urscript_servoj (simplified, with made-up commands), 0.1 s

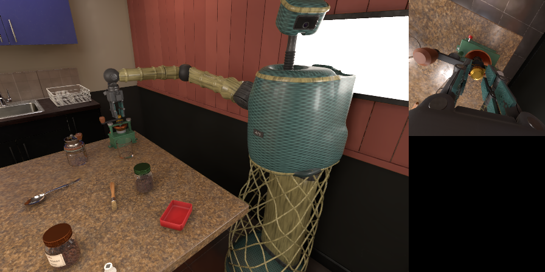R joints 135 78 46 85 98 92 80, 662 -743 200, 0 0 -100, -97 -25 0, 32. Torso joints 807. Base. Camera 916 629 637, -49 -76 -41, -84 54 0
servoj([2.3646, 1.3639, 0.8074, 1.4922, 1.7088, 1.6035, 1.3917])
rq_move(182)
set_torso([0.807])
set_base([0.000, 0.000, 0.0000])

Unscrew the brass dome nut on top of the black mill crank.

servoj([2.3555, 1.3674, 0.8192, 1.4919, 1.7057, 1.6047, 1.6611])
rq_move(255)
set_base([0.000, 0.000, -0.0006])
